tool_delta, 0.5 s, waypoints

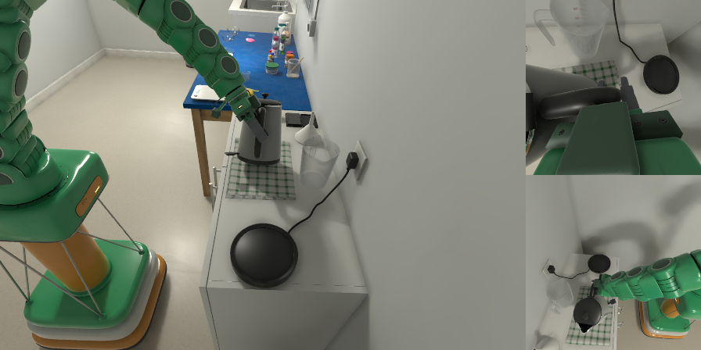R 24 449 659, 59 73 -35, -10 -36 -93, 28. Camera 641, 4 68 73, 100 -5 0

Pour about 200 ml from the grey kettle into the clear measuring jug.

R511503484502500502472
